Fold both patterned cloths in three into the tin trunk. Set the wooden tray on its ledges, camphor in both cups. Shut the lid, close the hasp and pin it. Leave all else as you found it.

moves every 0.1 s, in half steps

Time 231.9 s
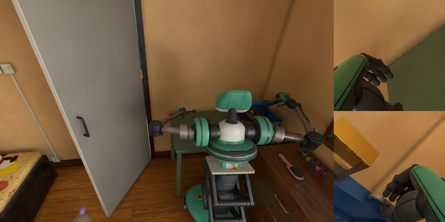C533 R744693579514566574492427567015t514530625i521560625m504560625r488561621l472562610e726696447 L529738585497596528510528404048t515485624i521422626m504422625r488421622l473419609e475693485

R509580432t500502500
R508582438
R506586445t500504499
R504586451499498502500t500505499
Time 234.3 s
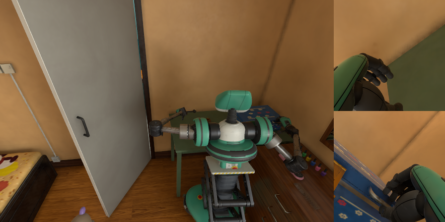C533 R746738557512563576493424564017t515531625i522566627m504560625r488561621l472562610e704731432 L529738585497596528510528404048t515485624i521422626m504422625r488421622l473419609e475693485

Ri498477492
R500500500500500500500t500520493i499476491
R502500501t500521493i499475491
Ri498475490
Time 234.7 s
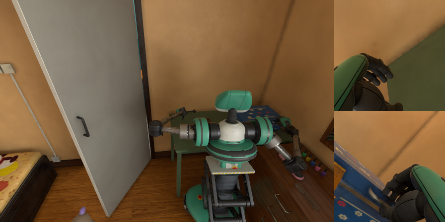C533 R746737557512563577494423563017t515530625i522565627m504560625r488561621l472562610e703731432 L529738585497596528510528404048t515485624i521422626m504422625r488421622l473419609e475693485

Rt500522493i498474490
Rt501523492i499474489
Ri498473489
Rt501516494i496494497
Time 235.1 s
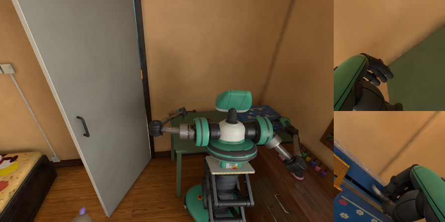C533 R746738557512563576493424564000t514540622i522549622m504560625r488561621l472562610e704731432 L529738585497596528510528404048t515485624i521422626m504422625r488421622l473419609e475693485

Ri496497499
Rt501506497i499504500m500505500r500504500l500505500
Rt501498498i499511501m500510500r499510500l501508500
Rt502494499i499513501l500508500
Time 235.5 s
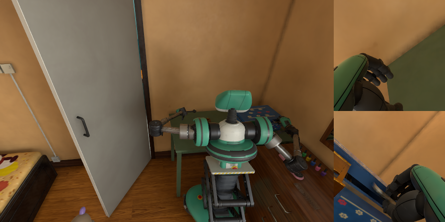C533 R747738557513563576493424564008t515540621i520558623m504567625r487568621l473568610e704731432 L529738585497596528510528404048t515485624i521422626m504422625r488421622l473419609e475693485

Rt501492500i500513502r500505500
Rt501492501i501509502
Rt500494501
Rt500495501i501503501
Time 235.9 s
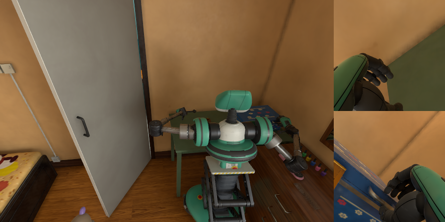C533 R747738557513563576493424564027t516528623i521569625m504569625r488570621l472571610e704731432 L529738585497596528510528404048t515485624i521422626m504422625r488421622l473419609e475693485

Rt500496501
Rt500497501
Rt499498501
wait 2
R497500495496500499500
R495498490492498498500
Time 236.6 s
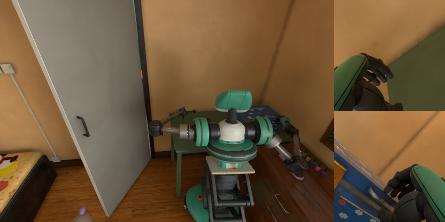C533 R746738556513564576493425565030t515524624i521569625m504569625r488570621l472571610e704730432 L529738585497596528510528404048t515485624i521422626m504422625r488421622l473419609e475693485

R492482479492498498500
R489462472496498501500
R486438475497496503500
R482418484497494503500
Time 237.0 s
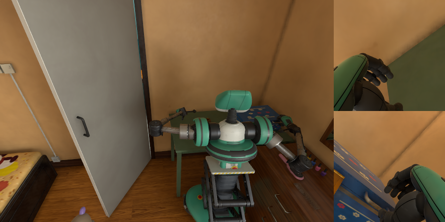C533 R744731551511567573492427568030t515524624i521569625m504569625r488570621l472571610e705722426 L529738585497596528510528404048t515485624i521422626m504422625r488421622l473419609e475693485

R475406493497490503500
R468406495496488505500
R452424492495482509500
R441450489493476510500
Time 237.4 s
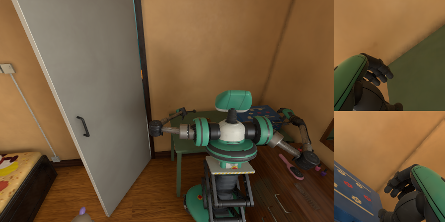C533 R738714550504569572489429569030t515524624i521569625m504569625r488570621l472571610e708711424 L529738585497596528510528404048t515485624i521422626m504422625r488421622l473419609e475693485

R437490486493474510500
R442526485493476510500
R454564487493480508500
R466586488496486507500
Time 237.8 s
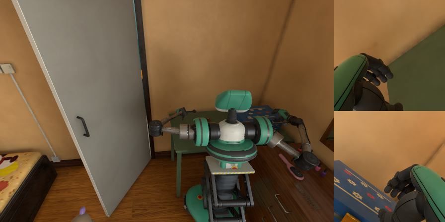C533 R724717547486573567481432571030t515524624i521569625m504570625r488570621l472571610e707714423 L529738585497596528510528404048t515485624i521422626m504422625r488421622l473419609e475693485

R478580491496490505500e484526497
R485558494497492503500e490514497
R493532496e496506499
R496512499e499500498
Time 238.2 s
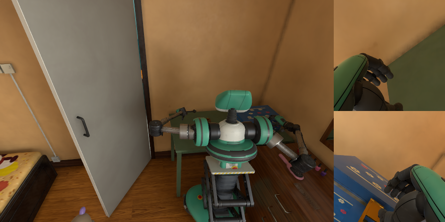C533 R720730545480574565479432571030t515524624i521569625m504570625r488570621l472571610e704718423 L529738585497596528510528404048t515485624i521422626m504422625r488421622l473419609e475693485

hold
hold
hold
hold
R502498499
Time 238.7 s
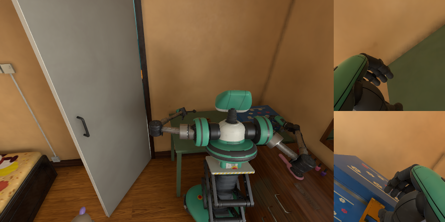C533 R720730546480574564479433571030t515524624i521569625m504570625r488570621l472571610e704717423 L529738585497596528510528404048t515485624i521422626m504422625r488421622l473419609e475693485

hold
hold
hold
R500504500t500504500i500496500m500495500r500496500l500495500
R499508502502500501500e500500500
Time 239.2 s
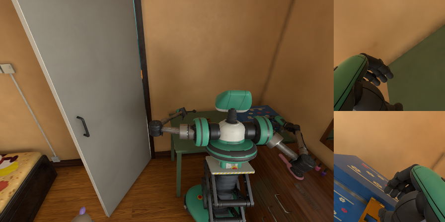C533 R720730545480574564479433571028t515525624i521568625m504568625r488569621l472570610e704717423 L529738585497596528510528404048t515485624i521422626m504422625r488421622l473419609e475693485

R499512502504502501500t500504500i500495500m500495500r500496500l500495499e499498498
R499514502t500504500i500495500m500495500r500496500l500494500e499498498
R499514502502502501500i500495500m500495500r500496500l500495500e499498498
R499512502504502501500t500503500i500495500m500495500r500496500l500495500e499494496
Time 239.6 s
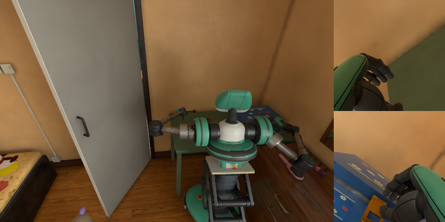C533 R720733546481572566480431569015t515531624i521561625m504560625r488563621l472562609e704717422 L529738585497596528510528404048t515485624i521422626m504422625r488421622l473419609e475693485

R498514499t500504500i500495500m500495500r500496500l500496500e498500499
R498516501502500501500t500504500i500495500r500496500e498504499
R499520504502500499500t500504500i500497500r500496500e501502502
R498530506t500504500r500496500
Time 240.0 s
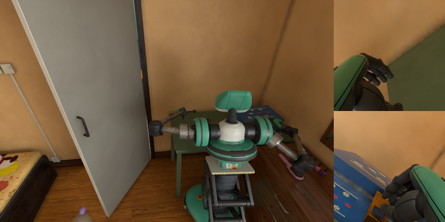C533 R720737547481571568481429568006t515535624i521556625m504556625r488558621l472559609e704717422 L529738585497596528510528404048t515485624i521422626m504422625r488421622l473419609e475693485

R500534508t500504499i500497499m500498499
R499540512t500501500i500499500m500499500
R498540520t500504499i500498499m500499499
R496536528t501510497i500495498m500498499
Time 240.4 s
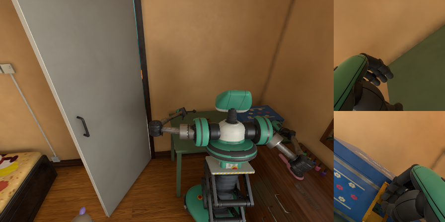C533 R720744549481571568481429568002t515538624i521554625m504555625r488556621l472559609e704721425 L529738585497596528510528404048t515485624i521422626m504422625r488421622l473419609e475693485

R496526528t500500501i500502500m500501500
R496514522i500503501m500502501
R499506512m500503502
hold
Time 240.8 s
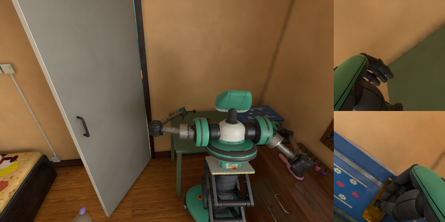C533 R719748553481571568481429568001t515538625i521556625m504553624r488556621l472559609e706723428 L529738585497596528510528404048t515485624i521422626m504422625r488421622l473419609e475693485

Rm500505502
Rm500505502
Rm500506502
R498502508m499507503
R499502512
R500500500500500500500m499508503
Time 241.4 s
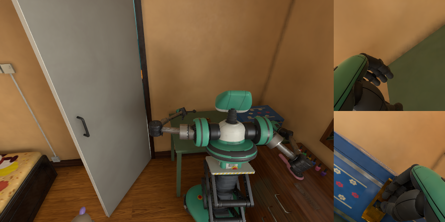C533 R719748554481570569481429568001t515538625i521556625m504551624r488556621l472559609e706723429 L529738584497596528510528404048t515485624i521422626m504422625r488421622l473419609e475693485

Rm499510504
Rm499509504
Rm499508503
hold
Rm500508502
R499498502
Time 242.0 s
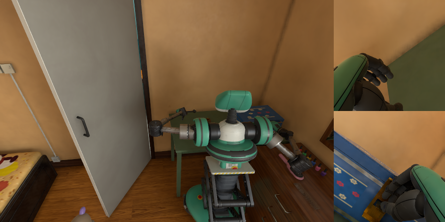C533 R719748553481570569481429568002t515538625i521556625m504555625r488556621l472559609e706724428 L529738585497596528510528404048t515485624i521422626m504422625r488421622l473419609e475693485

R501496488496498499500m500509503
R503490468494498498500
R506478452485500496500
R506464443474500495500m500495498
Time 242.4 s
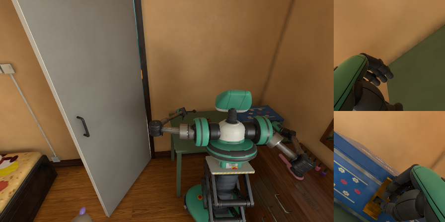C533 R720745546483576563479435573007t515538625i521556625m504563628r488556621l472559609e704719424 L529738585497596528510528404048t515485624i521422626m504422625r488421622l473419609e475693485

R505450447467500492500m500493497
R505442456464500489500m500494498
R504438466464500489500
R502438473464498489500
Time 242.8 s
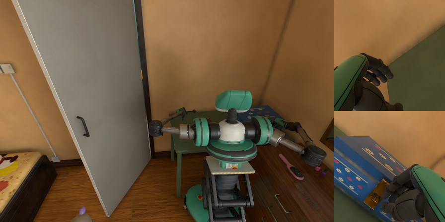C533 R721733536489590541476457587003t515538625i521556625m504556625r488556621l472559609e707695418 L529738585497596528510528404048t515485624i521422626m504422625r488421622l473419609e475693485

R501446482464498489500
R501458490464500489500
R501476496477500493500
R501490498
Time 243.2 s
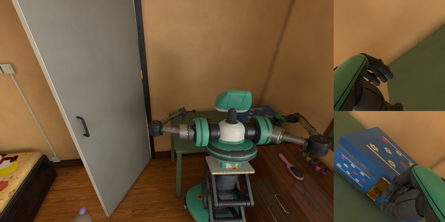C533 R721727534494597522473478594003t515538625i521556625m504556625r488556621l472559609e709678422 L529738585497596528510528404048t515485624i521422626m504422625r488421622l473419609e475693485

R501498498499500502500
hold
R500500500500500500500 B499500500
B491501497
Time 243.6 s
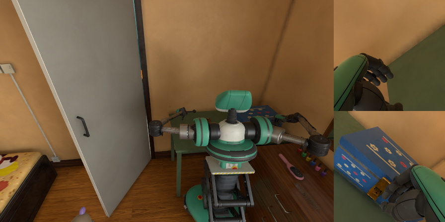C533 R721727533494597521473478594003t515538625i521556625m504556625r488556621l472559609e709678422 L529738585497596528510528404048t515485624i521422626m504422625r488421622l473419609e475693485

R500498500 B477504493
B463507490
B457508489
B461507489
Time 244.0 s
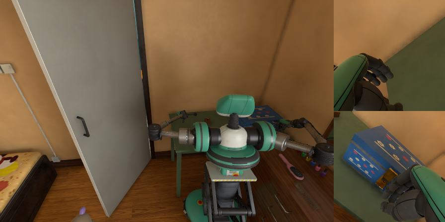C533 R721726514494597522476477594003t515538625i521556625m504556625r488556621l472559609e706678406 L530737571498596528507528404048t515485624i521422626m504422625r488421622l473419609e473693475

B475504493
hold
hold
hold
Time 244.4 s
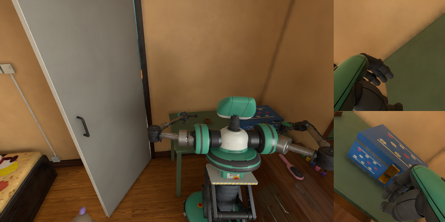C533 R721727510495597522477477595003t515538625i521556625m504556625r488556621l472559609e704678398 L531738568498596528506528404048t515485624i521422626m504422625r488421622l473419609e473693470

hold
hold
hold
hold
